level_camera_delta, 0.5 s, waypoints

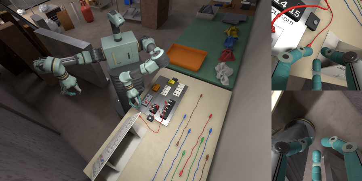R -459 617 473, 0 100 0, -91 0 42, 23, tips 0 -20 147, 17 9 146, -17 9 146. L -67 827 462, 31 79 -53, 40 -62 -68, 19, tips 0 18 147, 15 -9 147, -15 -9 147. Base. Camera 947, -8 80 59, 99 10 0

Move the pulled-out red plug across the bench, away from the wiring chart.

R500500500500500500501t500500500i500500500m500500500 L481547481507487504499t500500500i500500500m499500499 B500500500
